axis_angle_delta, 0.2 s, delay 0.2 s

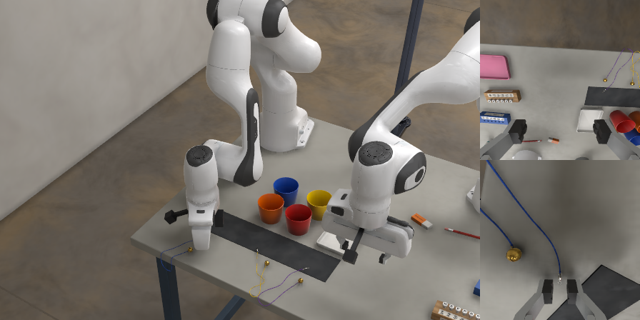R 583 -322 870, 0 0 -100, -89 -45 0, 16. L 636 148 1076, 0 0 -100, 0 -100 0, 80. Camera 1726 478 2197, -68 -41 -61, -49 87 -3

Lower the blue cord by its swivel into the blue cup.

right position: 0.0 0.0 -0.7; rotation: -0.09 -0.99 0.11 0.1; gripper: 0.0
left position: 0.0 0.0 0.0
